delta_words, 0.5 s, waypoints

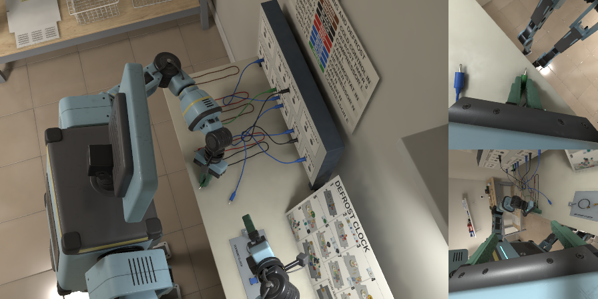R 57 1236 325, -23 55 81, 38 81 -45, 110. L -106 1608 620, -29 87 -39, -81 0 59, 11. Base. Camera 1623, -2 91 42, 100 2 0

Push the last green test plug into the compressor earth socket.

R right 0 L left 3 up 44 away 19 ccw 7 close 11 B500500500
